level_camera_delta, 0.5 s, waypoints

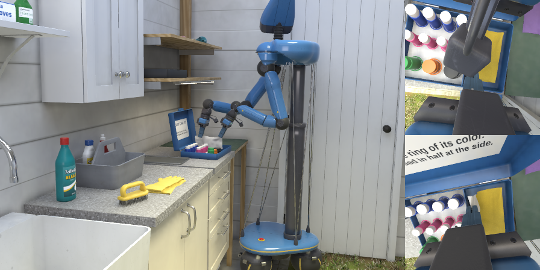R -8 421 2995, -22 97 5, 32 2 95, 2. L 129 412 2949, -44 89 13, 32 2 95, 2. Base. Camera 538, 0 14 99, 100 -1 0

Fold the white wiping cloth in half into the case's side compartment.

R499501496499500500498 L498501497499500500498 B500500500
